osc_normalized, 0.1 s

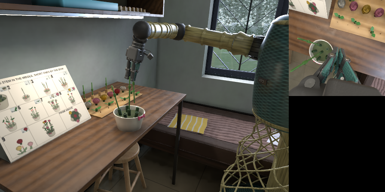R 788 -177 221, 23 0 -97, -58 -80 -14, 4. Camera 839 856 493, -11 -93 -34, -99 11 2

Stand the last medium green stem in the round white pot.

[0.060, 0.033, 0.015, 0.009, -0.002, -0.001, 1.00]
